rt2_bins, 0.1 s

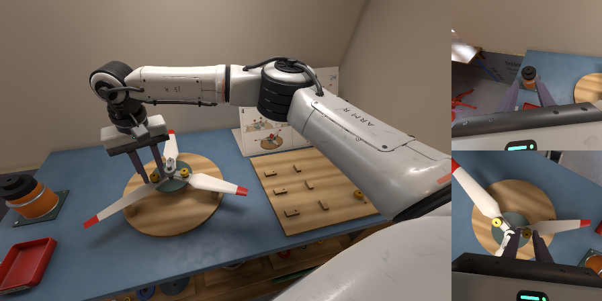R 526 -16 107, 0 0 -100, 1 100 0, 32. L 542 303 226, 74 9 -67, 12 -99 0, 43. Base. Head -28 42. Camera 144 -40 492, 66 -35 -67, -47 -88 0

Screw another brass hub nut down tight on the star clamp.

0 128 128 128 127 128 170 191 128 128 128 128 128 128 169 128 128 128 128 128
